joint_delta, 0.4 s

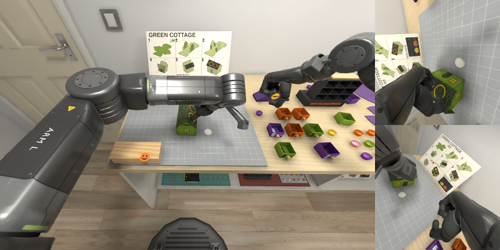R joints 92 67 -73 104 95 -67 10, 493 -271 171, -7 12 -99, 87 49 0, 0, tips 17 24 106, 20 35 72, 6 43 75, -10 40 67, -21 39 60. L joints 97 -3 -95 82 57 -102 35, 498 -27 92, 5 71 -71, -84 41 35, 15, tips 17 -25 106, 17 -67 108, 6 -44 74, -10 -40 66, -21 -39 59. Torso joints 257. Base. Head 0 45. Camera 109 -3 493, 65 0 -76, 0 -100 0

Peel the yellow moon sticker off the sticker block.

R500500500500500500500501t500500500i500500500m500500500r500500500l500499500 L499504500504500499502492t501495500i501506500m500500501r500499500l500501500 B500500500 E500500
